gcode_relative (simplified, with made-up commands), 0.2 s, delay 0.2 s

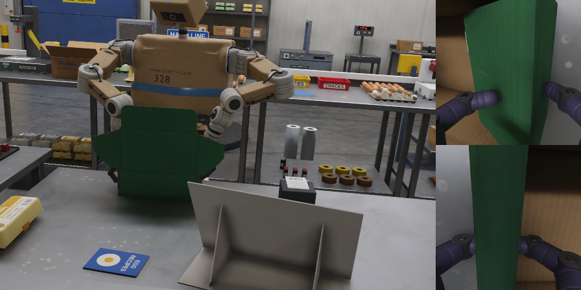R 409 -109 16, -1 6 -100, -12 99 6, 4, tips 0 -20 130, 0 1 129. L 381 136 86, 5 -41 -91, -10 90 -42, 46, tips 0 45 143, 0 -18 131. Base. Camera 1950 437 693, -95 -13 -30, -15 99 6

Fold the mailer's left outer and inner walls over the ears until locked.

T1 G91 G1 X0.0 Y0.0 Z0.0 A0.0 B0.0 C0.0 S0.0
T2 G91 G1 X-0.7 Y3.1 Z-12.0 A5.4 B0.4 C0.0 S28.4
T2 M100 (thumb) 0.0 -2.4 -5.2
T2 M100 (index) 0.0 4.8 -0.6
